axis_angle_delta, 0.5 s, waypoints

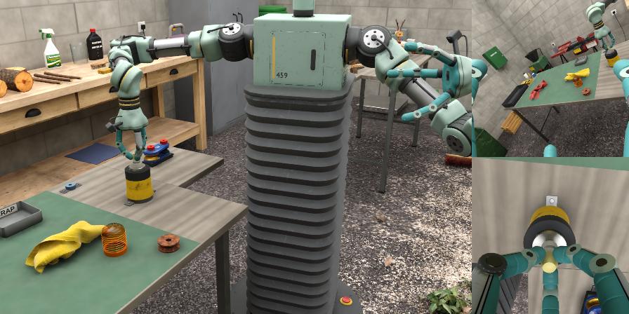R 359 -430 146, 0 0 -100, -62 -78 0, 13, tips 0 -15 146, 12 5 146, -14 8 145. L 459 302 440, 28 -96 -7, -96 -28 -6, 142, tips 0 82 147, 71 -41 147, -71 -41 147. Base. Camera 1475 283 661, -87 -31 -38, -32 95 -2

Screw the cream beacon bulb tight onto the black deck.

right position: -0.2 0.0 -0.1; rotation: 0.00 0.00 -1.00 72.8; gripper: 0.0; thumb: 0.1 1.2 -0.6; index: -1.5 -0.7 -0.9; middle: 1.2 -0.9 -0.6
left position: 0.0 0.0 0.0
base: 0.0 0.0 0.0
